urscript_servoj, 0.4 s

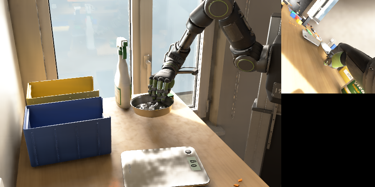R joints 152 17 -80 133 -82 90 28, 291 -402 69, 52 3 -85, 85 4 52, 0, tips 17 42 113, 23 57 111, 8 53 114, -11 57 111, -27 63 99. Torso joints 717. Camera 1200 -2 530, -81 -43 -40, -47 88 0
servoj([2.6536, 0.2905, -1.3924, 2.3257, -1.4318, 1.5644, 0.4948])
rq_move(255)
set_thumb([0.017, 0.042, 0.113])
set_index([0.023, 0.057, 0.111])
set_middle([0.008, 0.053, 0.114])
set_ring([-0.011, 0.057, 0.111])
set_little([-0.027, 0.063, 0.099])
set_torso([0.717])

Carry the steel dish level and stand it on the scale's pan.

servoj([2.6589, 0.2398, -1.3105, 2.3523, -1.3968, 1.5369, 0.4907])
rq_move(254)
set_thumb([0.023, 0.076, 0.093])
set_index([0.023, 0.041, 0.105])
set_middle([0.006, 0.045, 0.109])
set_ring([-0.011, 0.054, 0.110])
